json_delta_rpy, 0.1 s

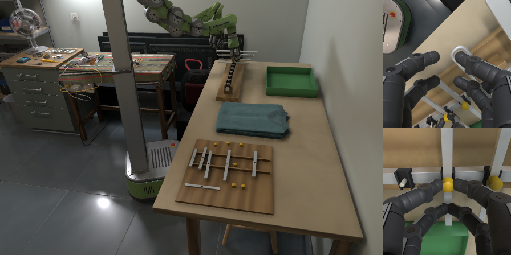R 615 81 118, 17 -7 -98, 37 93 0, 10, tips 18 -11 146, 18 14 146, -18 6 146, -18 -4 147. L 528 247 163, 0 0 -100, 92 40 0, 18, tips 19 17 146, 18 -17 147, -18 -17 146, -18 17 146. Base. Camera 25 -1757 827, 12 83 -54, 98 -17 -4

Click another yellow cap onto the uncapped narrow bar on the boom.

{"right": {"position": {"x": -0.5, "y": -0.1, "z": -2.3}, "grip": 0.00, "ring": {"ring_x": 0.0, "ring_y": 1.1, "ring_z": -0.2}}, "left": {"grip": 0.15}}
